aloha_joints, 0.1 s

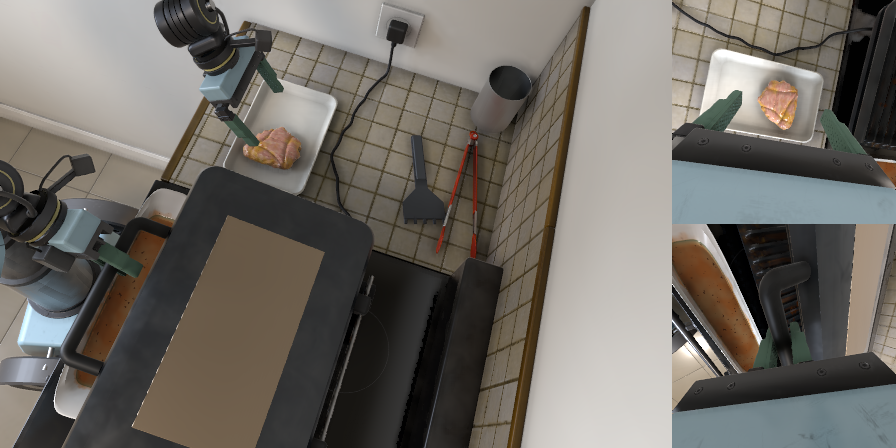R joints 41 36 -60 134 19 -112 -9, 399 -165 165, 57 -15 -81, 78 -21 59, 18. L joints 97 32 -125 96 58 -41 70, 560 146 117, 51 -14 -85, -27 -96 0, 110. Torso joints 451. Camera 646 -389 883, 6 40 -92, 100 4 8
[1.688, 0.552, -2.176, 1.678, 1.005, -0.716, 1.222, 1.00, 0.710, 0.624, -1.047, 2.343, 0.333, -1.950, -0.157, 0.17, 0.451]

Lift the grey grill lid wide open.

[1.688, 0.556, -2.176, 1.685, 0.998, -0.717, 1.228, 1.00, 0.718, 0.618, -1.052, 2.363, 0.320, -1.975, -0.154, 0.01, 0.451]
